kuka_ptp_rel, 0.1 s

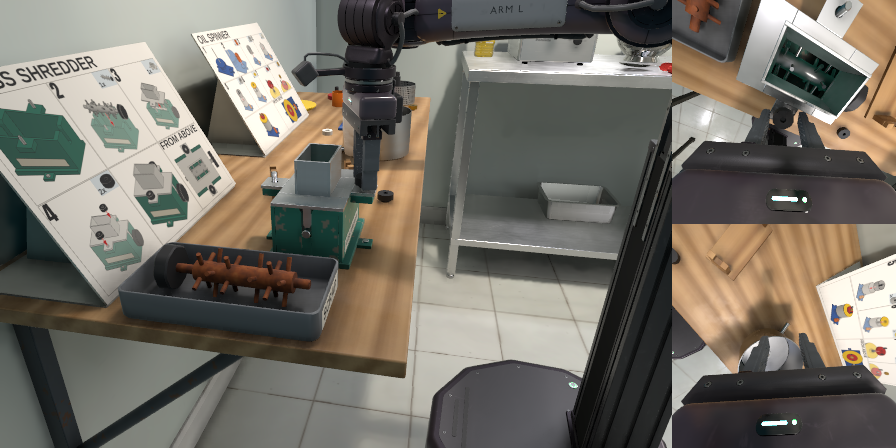R joints -5 2 -8 106 -6 -79 119, 493 -161 199, 37 6 -93, 90 -28 34, 42. L joints -4 -2 -11 94 75 -88 143, 383 228 112, 0 0 -100, 46 -89 0, 40. Torso joints 946. Base. Camera 239 874 351, 25 -87 -43, -96 -28 1

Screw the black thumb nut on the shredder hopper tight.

L: GRIP(17.1)
